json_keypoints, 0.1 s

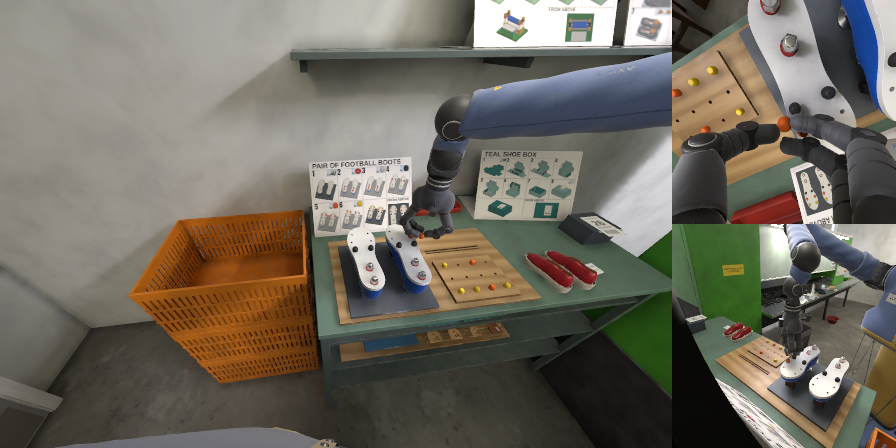R 730 -31 156, 0 0 -100, 3 100 0, 5, tips 0 -16 159, 15 16 161, -15 6 158. Base. Camera 137 27 639, 72 29 -64, 37 -93 0
{"arm": {"points": [729.8, -30.1, 276.1, 729.1, -43.0, 156.1, 729.9, -18.0, 156.0], "thumb": [0.0, -16.4, 158.8], "index": [15.2, 16.2, 160.5], "middle": [-15.2, 6.0, 158.2]}, "base": [0.0, 0.0, 0.000]}

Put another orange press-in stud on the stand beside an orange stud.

{"arm": {"points": [727.6, 17.7, 275.5, 727.2, 8.0, 155.5, 727.9, 28.0, 155.5], "thumb": [0.0, -11.9, 156.3], "index": [15.2, 10.4, 157.9], "middle": [-15.2, 6.8, 158.1]}, "base": [0.0, 0.1, 0.000]}
